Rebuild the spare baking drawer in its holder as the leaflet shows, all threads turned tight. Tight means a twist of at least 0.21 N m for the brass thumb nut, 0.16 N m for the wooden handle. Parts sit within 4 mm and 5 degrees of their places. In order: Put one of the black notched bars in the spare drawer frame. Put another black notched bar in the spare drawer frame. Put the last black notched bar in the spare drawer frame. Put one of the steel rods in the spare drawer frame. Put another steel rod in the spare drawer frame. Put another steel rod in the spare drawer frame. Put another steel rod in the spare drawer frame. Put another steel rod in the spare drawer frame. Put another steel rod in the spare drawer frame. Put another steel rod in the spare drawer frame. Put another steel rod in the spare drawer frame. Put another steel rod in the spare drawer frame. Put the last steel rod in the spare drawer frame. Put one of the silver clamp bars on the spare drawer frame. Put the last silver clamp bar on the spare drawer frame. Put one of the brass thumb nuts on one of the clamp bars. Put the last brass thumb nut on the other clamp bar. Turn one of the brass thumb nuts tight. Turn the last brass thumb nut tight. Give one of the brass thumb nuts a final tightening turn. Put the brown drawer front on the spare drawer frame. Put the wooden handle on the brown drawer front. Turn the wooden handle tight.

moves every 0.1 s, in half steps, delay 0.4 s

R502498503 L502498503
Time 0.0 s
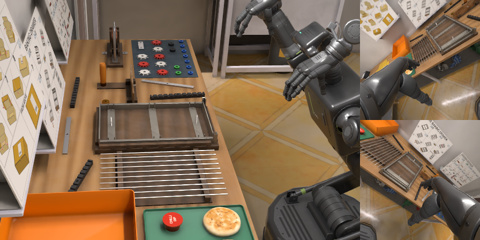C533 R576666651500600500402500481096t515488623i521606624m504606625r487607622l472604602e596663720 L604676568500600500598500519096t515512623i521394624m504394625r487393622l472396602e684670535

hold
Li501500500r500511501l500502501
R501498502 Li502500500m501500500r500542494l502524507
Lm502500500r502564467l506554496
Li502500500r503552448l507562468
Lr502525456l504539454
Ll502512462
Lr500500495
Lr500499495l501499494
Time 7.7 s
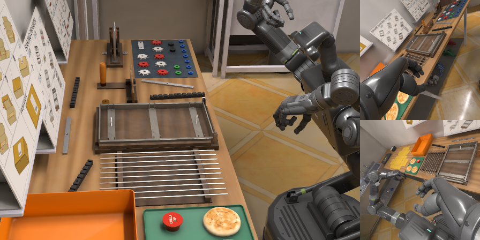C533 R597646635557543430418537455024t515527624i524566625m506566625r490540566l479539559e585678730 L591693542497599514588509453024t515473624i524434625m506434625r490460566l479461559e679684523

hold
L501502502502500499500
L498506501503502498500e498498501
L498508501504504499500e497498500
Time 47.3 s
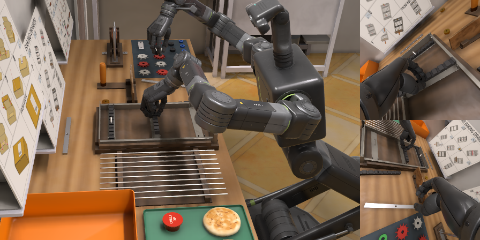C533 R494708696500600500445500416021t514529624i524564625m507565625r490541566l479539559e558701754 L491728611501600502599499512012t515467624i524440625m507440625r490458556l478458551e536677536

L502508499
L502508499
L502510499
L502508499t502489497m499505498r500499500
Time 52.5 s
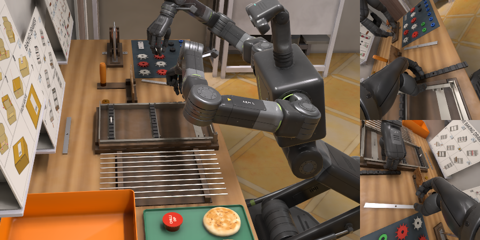C533 R494708696500600500445500416021t514529624i524564625m507565625r490541566l479539559e558701754 L516728651505599488539488409024t515473625i524434625m506433625r490459566l478461560e528684555

L506522505
L503534500
L502536499e497514500
L500524497
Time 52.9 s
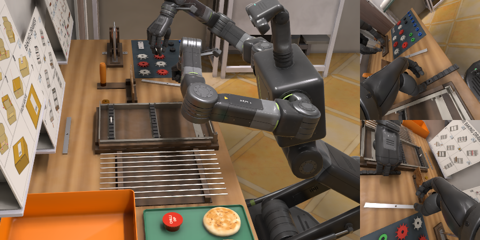C533 R494708696500600500445500416021t514529624i524564625m507565625r490541566l479539559e558701754 L520729658503599486519486403024t515473625i524434625m506433625r490459566l478461560e527687562

L503506498500500500500
L503500498
L503498498
hold
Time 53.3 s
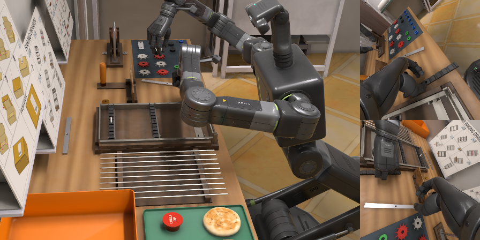C533 R494708696500600500445500416021t514529624i524564625m507565625r490541566l479539559e558701754 L520736658503599487518486403024t515473625i524434625m506433625r490459566l478461560e526690563

hold
Rt503501500i500504501
Rt525511498i501519502m500512503r500499504l500499501
Rt545530487i503548494m500540504r499504529l500499513
Rt548547471i503565479m499570490r495542553l493517538
Rt526557458i501554475m498566481r491595534l482559540
Rt498550459m498549473r493598502l480580514
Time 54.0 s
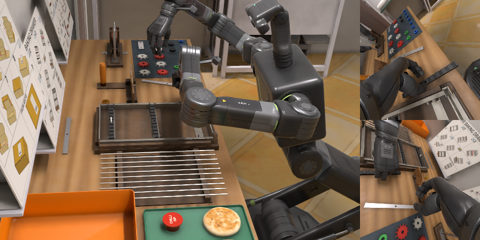C533 R494708696500600500445500416022t516529624i524567626m507565625r490540566l479539559e558701754 L521736658503599486518486403024t515473625i524434625m506433625r490459566l478461560e526690563

Rt488530476i499510491l484564491
Rt493510492i500504495m499505495r501513492l496530484
Rt498497505i501496504m499476516r501493506l500508493
Rt494488514i502489510m500425520r503450520l503485510
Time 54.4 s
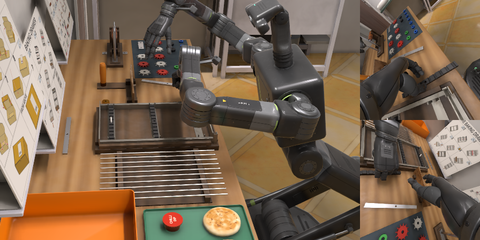C533 R494708696500600500445500416039t571582591i527634606m506638616r483604621l467572605e558702754 L521736658503599486518486403024t515473625i524434625m506433625r490459566l478461560e526690563

Rt484483517i502475518m501396483r506409494l512439511
Rt476482513i502479514m501416447r507411456l518419481
Rt479489505m501461445r507449441l515438455
Rt489493503i500492504r502488458l509476458
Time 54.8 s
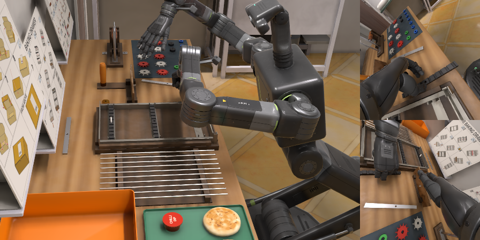C533 R494708696500600500445500416023t560599579i527638603m504637616r483633608l459619589e558702754 L521736658503599486518486403024t515473625i524434625m506433625r490459566l478461560e526690563

Rt497497501i500495502l503499479
Rt500497501m500501494r500500494l501501493
Ri500498501r500500498l500500498 L502486499
Rt500499499l500500498 L502462499
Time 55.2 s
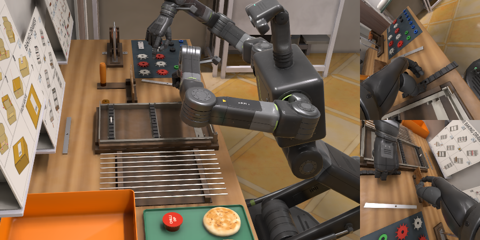C533 R494708696500600500445500416000t534581594i529615619m505539572r490537568l477536567e558702754 L521736658503599486518486403024t515473625i524434625m506433625r490459566l478461560e526690563

Rt499500499 L502432499
Rl500501499 L502408499
R508502491500496500500 L500398487500498500500e513448497
R523514477500490500500 L498402461500494500500
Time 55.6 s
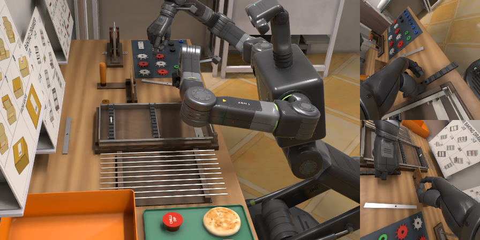C533 R494708696500600500445500416000t533578595i529610621m505540565r490537559l478537556e558702754 L521734658503599486517486403024t515473625i524434625m506433625r490459566l478461560e526690563

R538530461500484500500 L497422431503490500500
R551544445500478500500 L498454406503486500500
R558548435500472500500 L495480392503484500500
R564552432500470500500 L493492387501484502500e529506397
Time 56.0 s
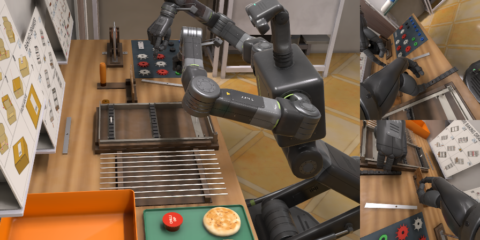C533 R495708695500600500447500415000t532578594i529610622m505540564r490537559l478538555e558701754 L520716657503599486518486403024t515473625i524434625m506433625r490459566l478461560e528682563

R564552432500470500500 L494498388502486503500e535510399
R564552435500472500500 L497498388502484503500e543516398
R556548441500474500500 L497498388503484500500e548520405
R546546452499478498500 L494498385503484500500
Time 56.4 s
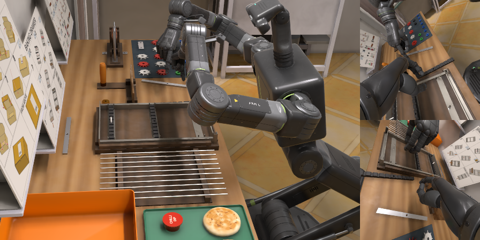C533 R505718684500600500462500407000t532578594i529610622m505540564r490537559l478538555e561703756 L519708637503599489529489405024t515473625i524434625m506433625r490459566l478461560e532678547

R531544465499486498500 L494500388503484500500
R520542480498492501500 L494498385501484502500
R511532491 L496498387501484502500
R504516499 L497498388501484502500e574522432
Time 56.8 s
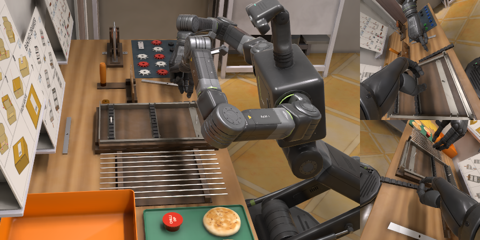C533 R518729672500600501481501402000t532578594i529610622m505540564r490537559l478538555e561706755 L518708614503600492539492408024t515473625i524434625m506433625r490459566l478461560e541681525

L495498390503484500500e576518441
L494498388503484500500e576518448
L494500388503486500500
L494498388501486502500
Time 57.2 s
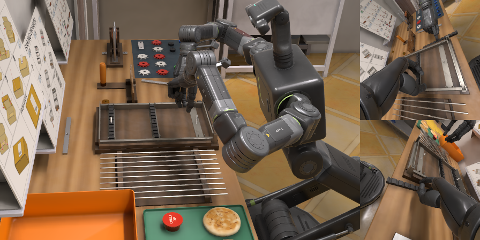C533 R521737668499600500486500401000t532578594i529610622m505540564r490537559l478538555e561708756 L517708590502600494550494414024t515473625i524434625m506433625r490459566l478461560e555687508

R502498499 L496498387501484502500
L497498388502484503500
L495498390501484502500
L495498392501484502500
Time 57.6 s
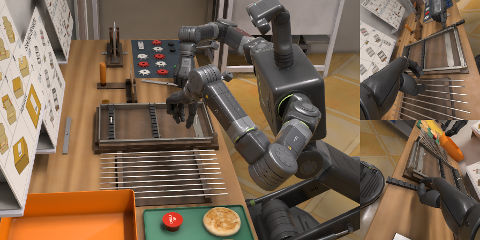C533 R521737668499600500486500401000t532578594i529610622m505540564r490537559l478538555e562708756 L516708567502600497559496420024t515473625i524434625m506433625r490459566l478461560e572692496

L494498408503486500500
L498498428501490502500
L499498453500494500500
L500498480500496500500
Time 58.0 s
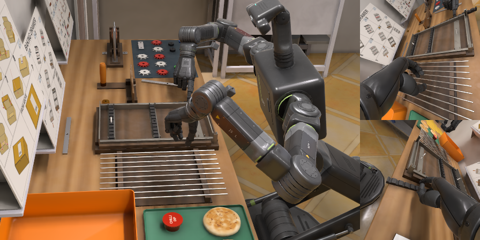C533 R521737668499600500486500401000t532578594i529610622m505540564r490537559l478538555e562708756 L515708543501600499568499427024t515473625i524434625m506433625r490459566l478461560e586696491

hold
hold
hold
hold
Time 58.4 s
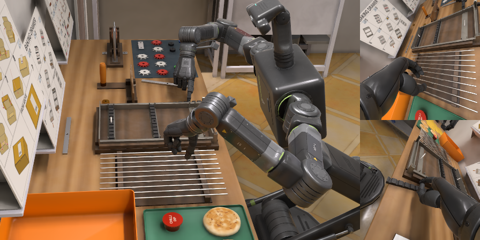C533 R521737668499600500486500401000t532578594i529610622m505540564r490537559l478538555e562708756 L514708530501600501573500432024t515473625i524434625m506433625r490459566l478461560e593698489

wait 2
R501498502 L502498503
hold
L502498503
R501498502
hold
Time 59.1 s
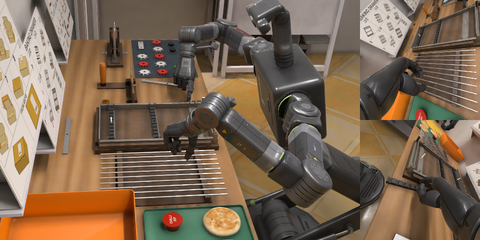C533 R521737668499600500486500401000t532578594i529610622m505540564r490537559l478538555e562708756 L514708530500600501573500432024t515473625i524434625m506433625r490459566l478461560e593698489

R501500502
R502510503500500497500
R502520503
R501524502
R501524502
